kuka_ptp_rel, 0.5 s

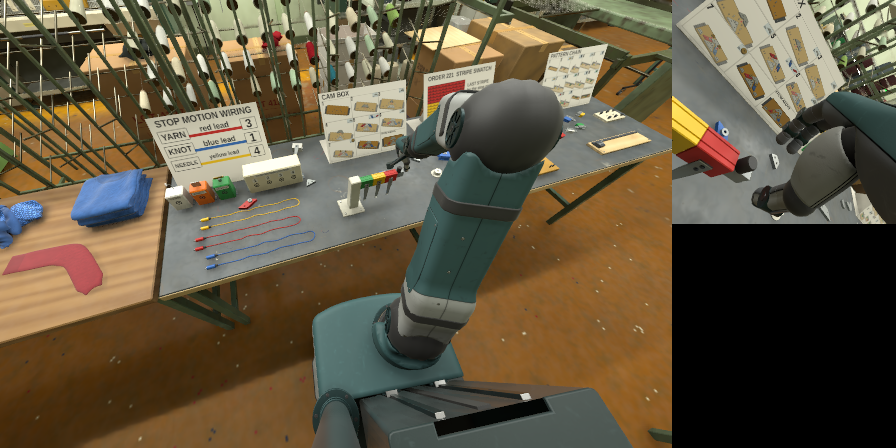R joints 19 18 116 -2 -22, 602 -182 207, 14 -29 -95, 99 -1 15, 53, tips 15 13 124, 22 81 125, 4 81 125. Torso joints 619. Base. Camera 10 162 758, 55 -9 -83, -16 -99 0

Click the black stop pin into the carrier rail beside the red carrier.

PTP_REL {A1 3.89, A2 -13.31, A3 13.31, A4 -14.04, A5 -0.40}
GRIP(54.2)
